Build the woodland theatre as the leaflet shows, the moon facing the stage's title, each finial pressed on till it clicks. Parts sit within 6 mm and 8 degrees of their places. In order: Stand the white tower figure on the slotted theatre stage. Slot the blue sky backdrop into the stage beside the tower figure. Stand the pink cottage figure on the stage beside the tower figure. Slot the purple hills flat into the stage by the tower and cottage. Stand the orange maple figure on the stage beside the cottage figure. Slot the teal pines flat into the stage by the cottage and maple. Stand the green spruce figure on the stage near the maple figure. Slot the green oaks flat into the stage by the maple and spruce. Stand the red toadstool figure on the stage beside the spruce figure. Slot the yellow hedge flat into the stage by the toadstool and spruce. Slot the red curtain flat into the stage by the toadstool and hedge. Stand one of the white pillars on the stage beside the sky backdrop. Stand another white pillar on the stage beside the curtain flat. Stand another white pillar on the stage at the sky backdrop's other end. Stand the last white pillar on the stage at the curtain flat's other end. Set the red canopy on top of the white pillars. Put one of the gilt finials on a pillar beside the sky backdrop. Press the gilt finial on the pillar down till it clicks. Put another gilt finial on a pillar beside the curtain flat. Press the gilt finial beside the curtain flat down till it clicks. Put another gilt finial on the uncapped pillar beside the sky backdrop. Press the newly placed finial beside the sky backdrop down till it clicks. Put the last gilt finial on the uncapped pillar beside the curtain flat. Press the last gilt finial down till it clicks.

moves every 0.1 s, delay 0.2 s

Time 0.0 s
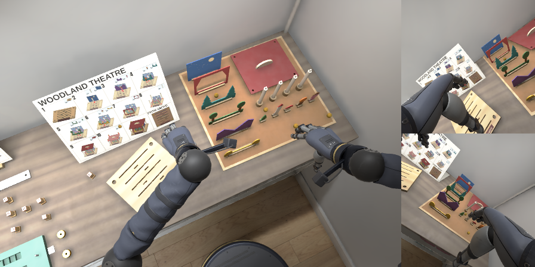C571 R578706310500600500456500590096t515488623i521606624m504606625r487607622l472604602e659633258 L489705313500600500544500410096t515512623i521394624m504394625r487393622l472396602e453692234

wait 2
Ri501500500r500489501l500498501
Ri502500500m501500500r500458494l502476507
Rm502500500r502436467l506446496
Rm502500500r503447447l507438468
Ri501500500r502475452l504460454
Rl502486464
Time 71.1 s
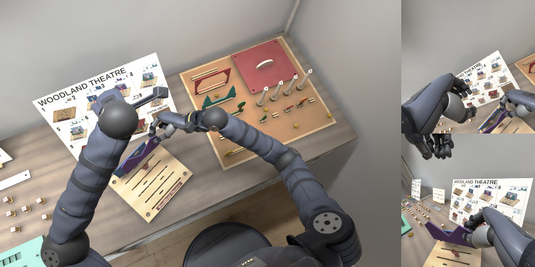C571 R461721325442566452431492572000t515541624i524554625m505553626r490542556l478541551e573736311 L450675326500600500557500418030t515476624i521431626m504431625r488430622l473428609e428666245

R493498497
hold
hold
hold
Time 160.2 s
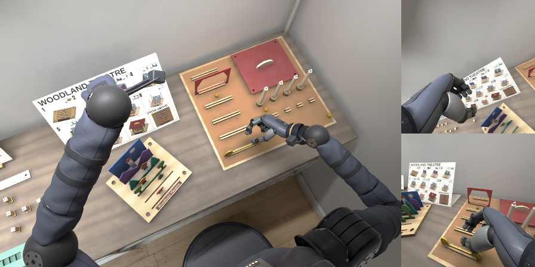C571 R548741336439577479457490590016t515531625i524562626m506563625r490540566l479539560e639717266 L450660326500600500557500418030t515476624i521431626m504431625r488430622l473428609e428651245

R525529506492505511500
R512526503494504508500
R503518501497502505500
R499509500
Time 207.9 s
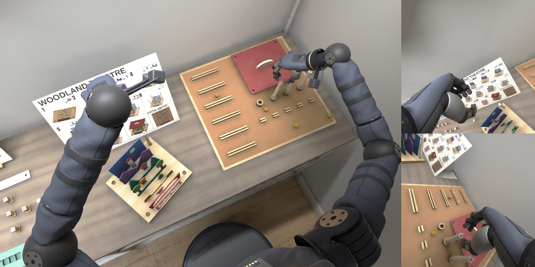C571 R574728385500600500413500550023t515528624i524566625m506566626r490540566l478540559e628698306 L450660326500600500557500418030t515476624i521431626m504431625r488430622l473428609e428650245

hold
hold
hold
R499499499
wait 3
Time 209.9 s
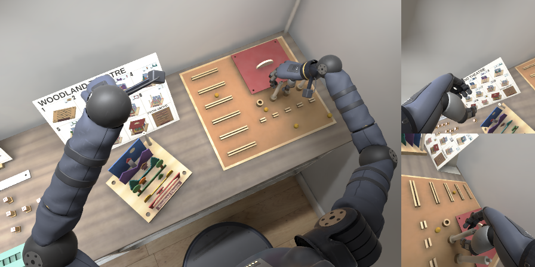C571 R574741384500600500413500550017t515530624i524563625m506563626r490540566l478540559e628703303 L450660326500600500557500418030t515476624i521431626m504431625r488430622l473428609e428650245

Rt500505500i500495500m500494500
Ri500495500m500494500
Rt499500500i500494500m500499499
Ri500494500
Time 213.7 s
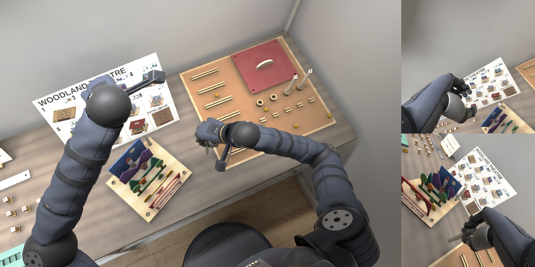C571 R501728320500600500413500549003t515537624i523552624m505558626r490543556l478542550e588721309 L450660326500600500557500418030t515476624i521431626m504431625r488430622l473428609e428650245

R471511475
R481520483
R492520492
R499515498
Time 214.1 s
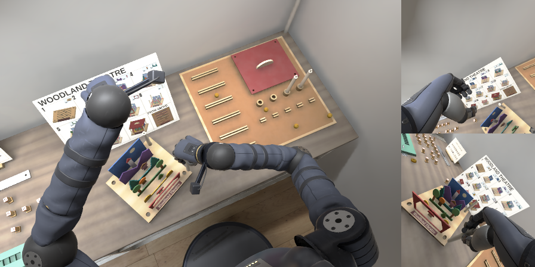C571 R487730308500600500413500549003t515537624i523552624m505558626r490543556l478542550e576724307 L450660326500600500557500418030t515476624i521431626m504431625r488430622l473428609e428650245

R501509500
hold
hold
hold
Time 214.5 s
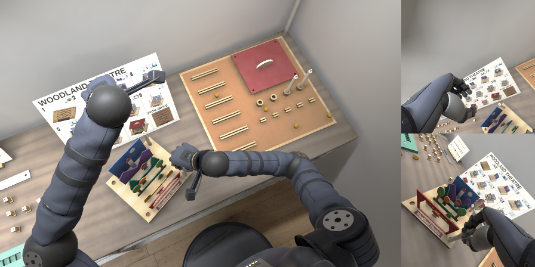C571 R485737306500600500413500549003t515537624i523552624m505558626r490543556l478542550e576727304 L450660326500600500557500418030t515476624i521431626m504431625r488430622l473428609e428650245

hold
hold
hold
hold
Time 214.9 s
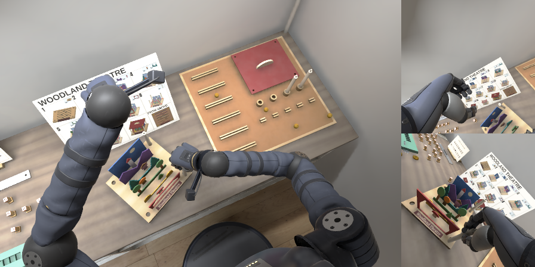C571 R485737306500600500413500549003t515537624i523552624m505558626r490543556l478542550e576727304 L450660326500600500557500418030t515476624i521431626m504431625r488430622l473428609e428650245

hold
R500500500501500500500t497511497i500499500m500489495
R500501500
R500501499502500501500
R500502499503501501500
R500502499503501501500
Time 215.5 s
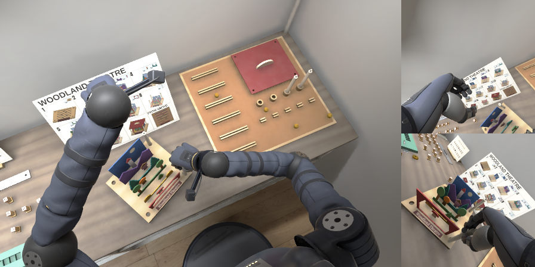C571 R485737306500600501413499549003t514536625i524552625m506558626r490543556l478542550e577727304 L450660326500600500557500418030t515476624i521431626m504431625r488430622l473428609e428650245

R499502499503500501500
R500502499503500501500
hold
R500501500501500500500
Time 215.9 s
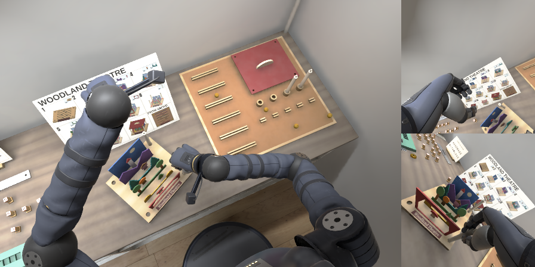C571 R485738306498600505413496550003t514536625i524552625m506558626r490543556l478542550e577728303 L450660326500600500557500418030t515476624i521431626m504431625r488430622l473428609e428650245

R499502501
R499502501
R500502501
hold
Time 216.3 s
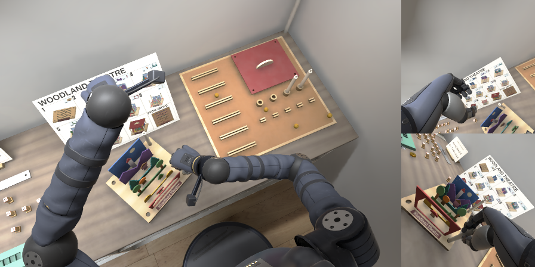C571 R485739306498600507413495549003t514536625i524552625m506558626r490543556l478542550e578728303 L450660326500600500557500418030t515476624i521431626m504431625r488430622l473428609e428650245

R500502501
R500502501
R500502500
R500503499
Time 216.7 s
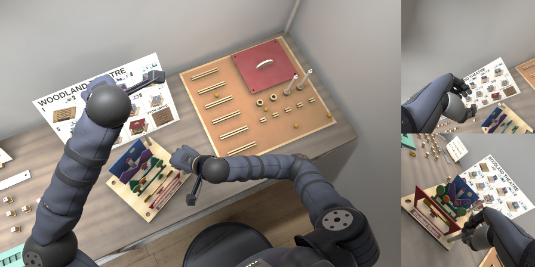C571 R484739306498600507413495549003t514537625i524552625m506558626r490543556l478542550e578728303 L450660326500600500557500418030t515476624i521431626m504431625r488430622l473428609e428650245

R500503499
hold
hold
hold
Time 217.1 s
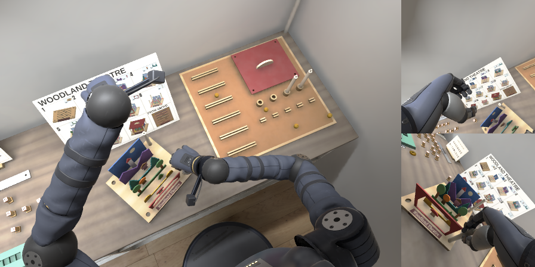C571 R484741306498600507413495549003t514537625i524552625m506558626r490543556l478542550e578729302 L450660326500600500557500418030t515476624i521431626m504431625r488430622l473428609e428650245

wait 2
R500501500
R500502500
R501503500
Rt499508497i499500500m500491496
Rt500503499i499500500m500497499
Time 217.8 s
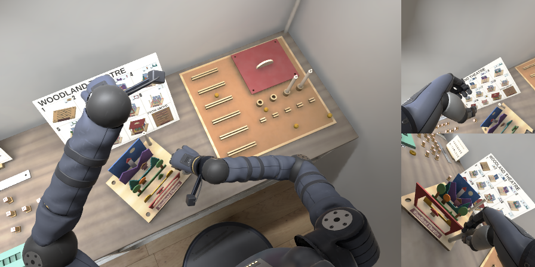C571 R484741306498600507413495549003t514537625i524552625m506558626r490543556l478542550e579729302 L450660326500600500557500418030t515476624i521431626m504431625r488430622l473428609e428650245

R500502500t500499500i500501500m500501500
Rt500498500i501502500m500502500
Rt500497500i501504500m500503500
Rt500496500i500505500m500504500
Rt500492500i500511500m500508499r500498504l500498504
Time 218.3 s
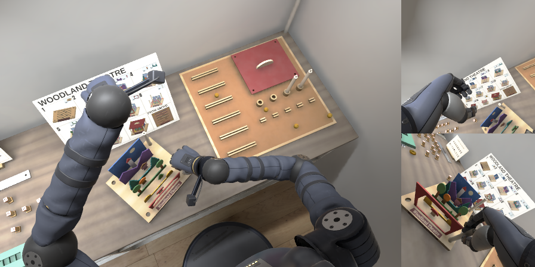C571 R484742306498600507413495549007t514534625i524554625m506560627r490543556l478542550e579729302 L450660326500600500557500418030t515476624i521431626m504431625r488430622l473428609e428650245

Rt500494500m500506499r500499503l500499503
Rt501496500i500507501m501503499r500498507l501498506
Rr500500504l500499502
Rr500500504l501498503
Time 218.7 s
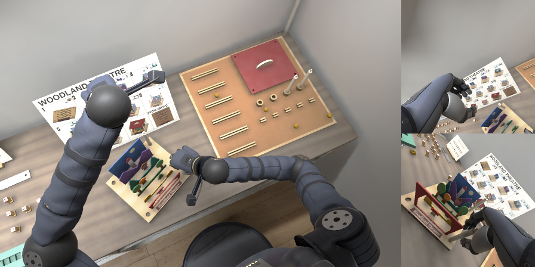C571 R485742306498600507413495549023t514527625i524564625m506567626r490542559l478541553e579729302 L450660326500600500557500418030t515476624i521431626m504431625r488430622l473428609e428650245

Rr500500502l501499503
Rr500500502
Rr500500502
Rr500500502l500500501
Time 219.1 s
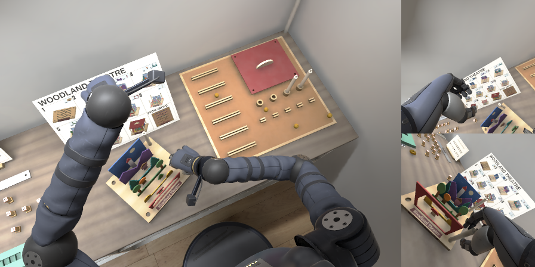C571 R485742306498600507413495549024t515527625i524566626m507567625r490541563l479539557e579729302 L450660326500600500557500418030t515476624i521431626m504431625r488430622l473428609e428650245

R500499499r500499501l500500501
R500493499r500499501
R500486500
R500477500
R501471502t500501500m500499500
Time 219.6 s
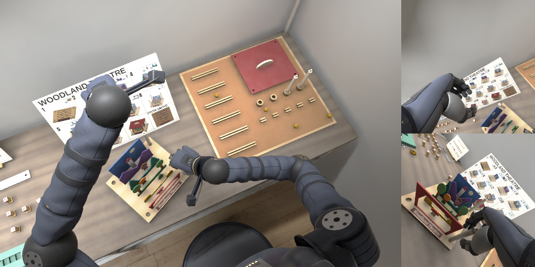C571 R485741306498600507413495549024t515527625i524566626m507567625r490541566l479539559e579729302 L450660326500600500557500418030t515476624i521431626m504431625r488430622l473428609e428650245

R509474508
R520482516
R531491524499500500500
R538497530
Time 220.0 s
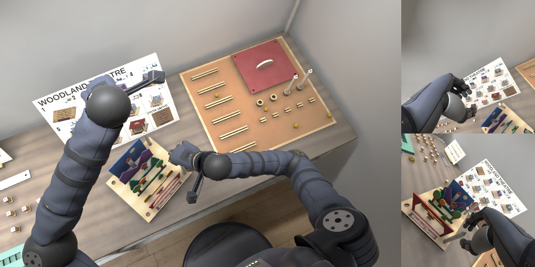C571 R486730308498600507413495549023t515527625i524566626m507566625r490540566l479539559e576725306 L450660326500600500557500418030t515476624i521431626m504431625r488430622l473428609e428650245

R541500533499500500500
R541500533499500499500
R540500532
R539500532
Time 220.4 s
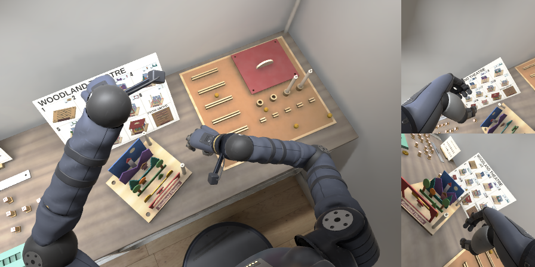C571 R504728322498600506413495549023t515528625i524566626m507566625r490540566l479539559e598719308 L450660326500600500557500418030t515476624i521431626m504431625r488430622l473428609e428650245

R540500532499500500500
R541500533
R541500533499500499500
R540499532
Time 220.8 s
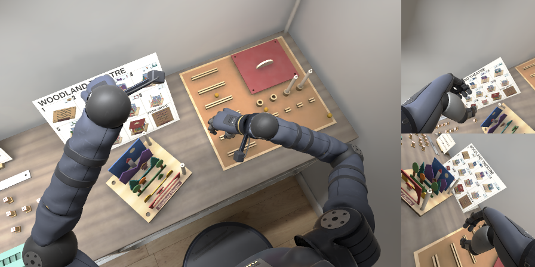C571 R521728336498600504413496549023t515528625i524566626m507566625r490540566l479539559e617710306 L450660326500600500557500418030t515476624i521431626m504431625r488430622l473428609e428650245

R539499532
R540500533499501500500e523482491
R540500533e519485492
R540500532e516484494
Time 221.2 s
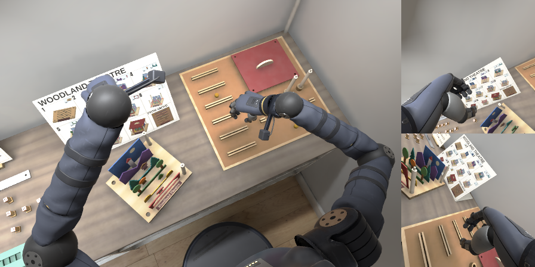C571 R539727351499600503413497549023t515528625i524566626m507566625r490540566l479539559e630701303 L450660326500600500557500418030t515476624i521431626m504431625r488430622l473428609e428650245

R540500532499500499500e512487496
R540500532
R540500532
R541499533
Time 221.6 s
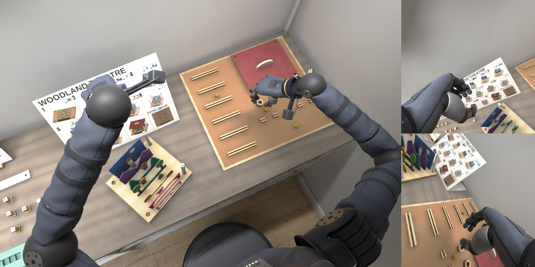C571 R555727363499600502413498550023t515528625i524566626m507566625r490540566l479539559e635696301 L450660326500600500557500418030t515476624i521431626m504431625r488430622l473428609e428651245

R540499533499500499500
R539500532
R537500529
R532500526
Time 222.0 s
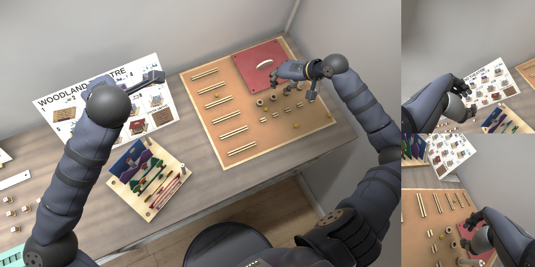C571 R572727378499600501413499550023t515528625i524566626m507566625r490540566l479539559e636693302 L450660326500600500557500418030t515476624i521431626m504431625r488430622l473428609e428651245

R523500519
R514499511500500499500
R506499505
R502499501500500500500
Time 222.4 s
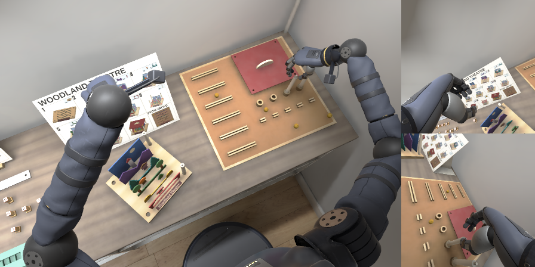C571 R586727389499600500413499550023t515528625i524566626m507566625r490540566l479539559e632693306 L450660326500600500557500418030t515476624i521431626m504431625r488430622l473428609e428651245

hold
hold
R500500500
hold
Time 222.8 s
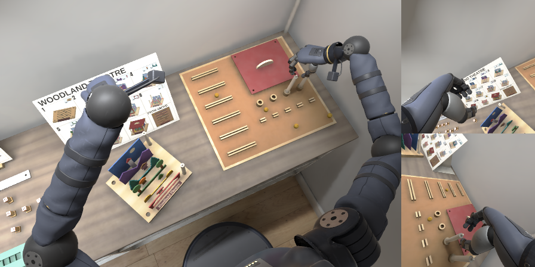C571 R588727390500600500413500550023t515528625i524566626m507566625r490540566l479539559e631692307 L450660326500600500557500418030t515476624i521431626m504431625r488430622l473428609e428651245

R499500500
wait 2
R500504500
R500509500
R500515500
R500519500
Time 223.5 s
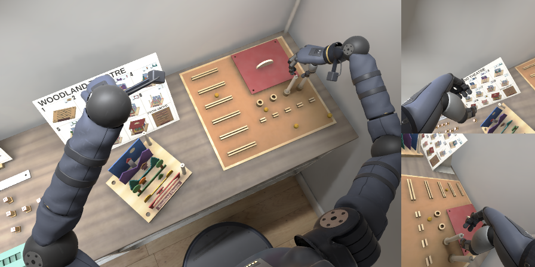C571 R588728391500600500413500550023t515528625i524566626m507566625r490540566l479539559e631693307 L450660326500600500557500418030t515476624i521431626m504431625r488430622l473428609e428651245

R500522500
R500522500
R500517499
R500511499
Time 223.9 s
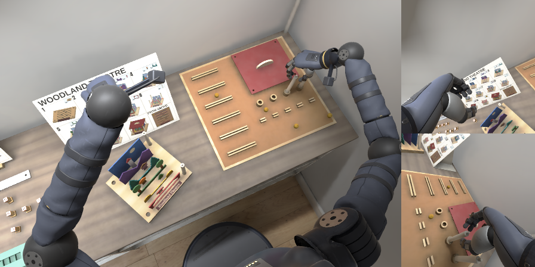C571 R588736391500600500413500550023t515528625i524566626m507566625r490540566l479539559e630696306 L450660326500600500557500418030t515476624i521431626m504431625r488430622l473428609e428651245

R500505500
R500501500
hold
Rt500505500i500495500m500495500
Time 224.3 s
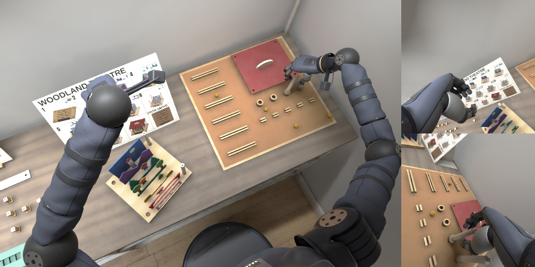C571 R588741391500600500413500550023t515528625i524566626m507566625r490540566l479539559e629698305 L450660326500600500557500418030t515476624i521431626m504431625r488430622l473428609e428651245

Rt500506500i500494500
Ri500494500m500494500
Rt500506500i500494500m500494500
Rt500505500i500494500m500494500
Rt500505500i500493500m500494500
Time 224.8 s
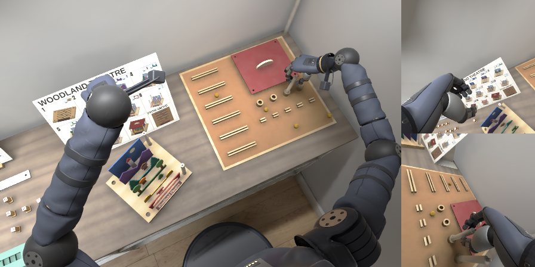C571 R588741391500600500413500550012t515533625i524560626m507560626r490540566l479539559e629698305 L450660326500600500557500418030t515476624i521431626m504431625r488430622l473428609e428651245

Rt500502499i500496499m500498499
Rt500509497i499496498m499496498r500500499
Rt501516494i498495497m499494496r500500497l500501498
Rt502521493i498493497m499492496l501500497
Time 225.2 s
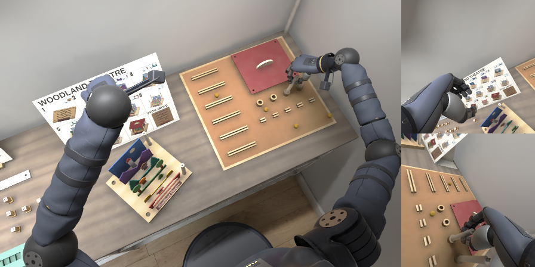C571 R588741391500600500413500550007t515534626i524555626m507557626r490540566l479539559e629698305 L450660326500600500557500418030t515476624i521431626m504431625r488430622l473428609e428651245

Rt502519493i498492497r500500497
Ri498491497m500491496r500500497l501501497
Rt502516494r500500497l501500497
Rt501511497i498494498m500493497r500500497
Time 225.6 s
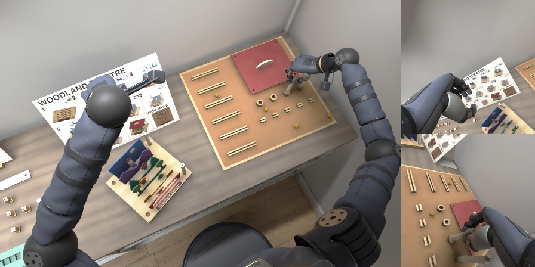C571 R588741391500600500413500550004t515537624i524556625m506557626r490540563l479539557e629698305 L450660326500600500557500418030t515476624i521431626m504431625r488430622l473428609e428651245

Rt501511496r500500497l500500498
R500499499l500500498
R500493499t501512496r500501497
R500486500l500501499
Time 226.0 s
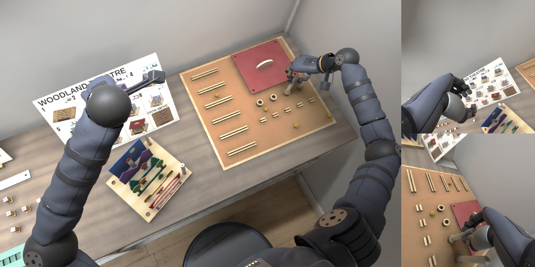C571 R588741391500600500413500550005t515537624i524556626m506557626r491540559l479539553e630698305 L450660326500600500557500418030t515476624i521431626m504431625r488430622l473428609e428651245

R500477500
R497472498
R485474489r499501499l500501499
R472480478
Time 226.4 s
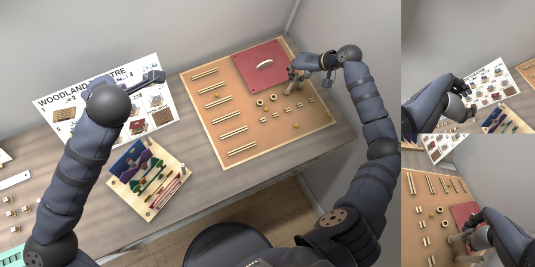C571 R588736391500600500413500550005t515536624i524556626m506557626r491541557l479540552e630696306 L450660326500600500557500418030t515476624i521431626m504431625r488430622l473428609e428651245

R463487471
R459492468t501513496r500502499l500501499
R458494467t501515495i499493497m500492496
R458494468t501516494i498492496m500491495
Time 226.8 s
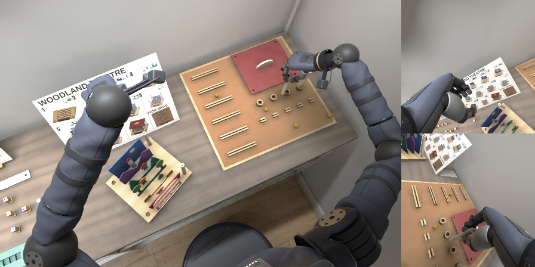C571 R578727382500600500413500550005t515536624i524556626m506557626r490542556l478541551e634693304 L450660326500600500557500418030t515476624i521431626m504431625r488430622l473428609e428651245

R459495468t501517494i498491497
R459495468i498492497
R458494468
R458493469
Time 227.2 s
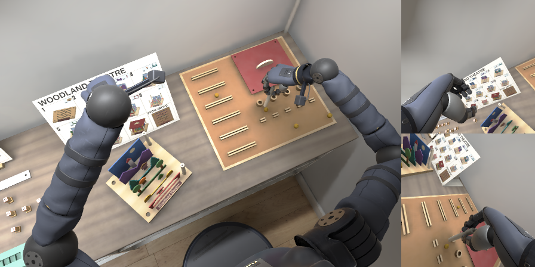C571 R559724368500600500413500550004t515537624i524555625m507557625r490543556l478542550e634694303 L450660326500600500557500418030t515476624i521431626m504431625r488430622l473428609e428651245

R458493469
R458494469t502514495i498493497m499491496
R457494470t502516494m499490496
R456494471t502514495m499491496
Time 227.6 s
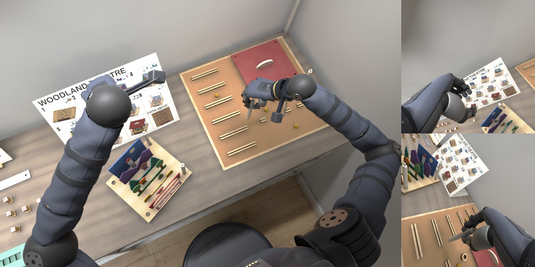C571 R541721354500600500413500550004t515537624i524555625m507557625r490543556l478542550e628699306 L450660326500600500557500418030t515476624i521431626m504431625r488430622l473428609e428651245

R456494472t501513496i498494498m499492497
R455494473t501511496
R454494474
R454494475t501512496
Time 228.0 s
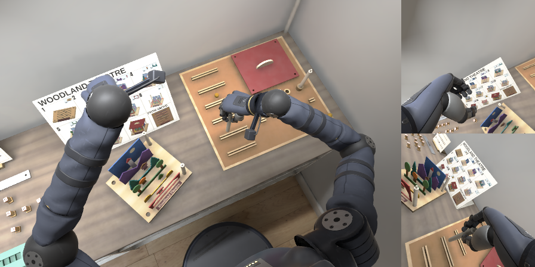C571 R522719341500600500413500550004t515537624i524555625m506557626r490543556l478542550e613706313 L450660326500600500557500418030t515476624i521431626m504431625r488430622l473428609e428651245

R454495476m500493497
R453495477
R453494478
R452494479
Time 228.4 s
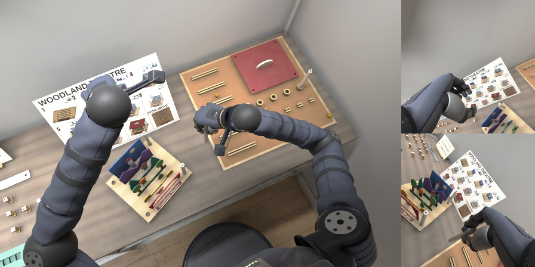C571 R501717330500600500413500550004t515536624i524555625m505556626r490543556l478542550e591710318 L450660326500600500557500418030t515476624i521431626m504431625r488430622l473428609e428651245

R452495480
R452495480
R451494481t501513496
R451494481
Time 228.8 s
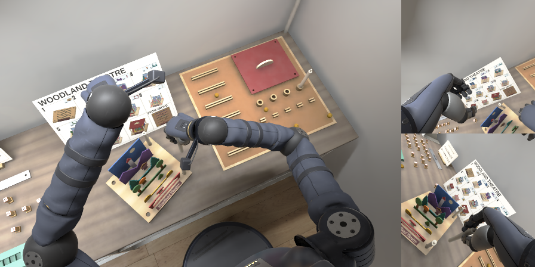C571 R480714320500600500413500550004t515536624i524555625m506557626r490543556l478542550e568710319 L450660326500600500557500418030t515476624i521431626m504431625r488430622l473428609e428651245

R451494480t501515495i498493497m500492496e460478497
R452495481t501516494i498492497m500491495e465468502
R452495482t501517494e463472496
R452495482
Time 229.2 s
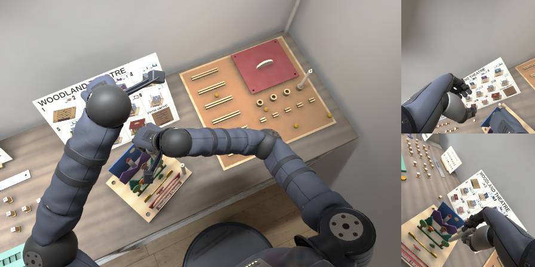C571 R458712312501600500413501550004t515537624i524555625m506557626r490543556l478542550e547704316 L450660326500600500557500418030t515476624i521431626m504431625r488430622l473428609e428650245

R451494481e460478483
R452497480e464468486
R455507482e469467487
R461520485e474474486
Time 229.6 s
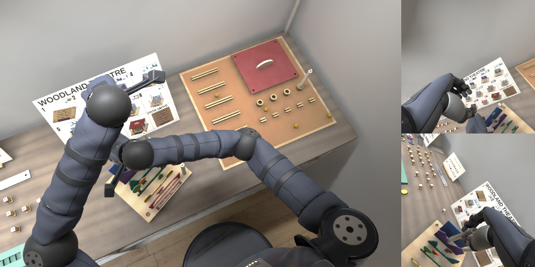C571 R434709302501600500413501550004t515537624i524555625m506557625r490543556l478542550e526689310 L450660326500600500557500418030t515476624i521431626m504431625r488430622l473428609e428650245

R475535491e486485492
R488545497e496495498
R497547501e502503501
R501542501e503510500
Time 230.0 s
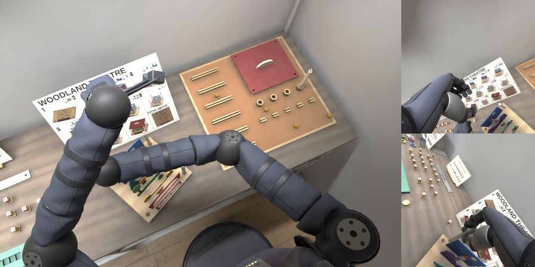C571 R420720296501600501413500550004t515537624i524555625m506557625r490543556l478542550e519681306 L450660326500600500557500418030t515476624i521431626m504431625r488430622l473428609e428650245

R502530501e503513499
R501518500500500500500t500511497i498494498m500493497
R500508499
R500502499
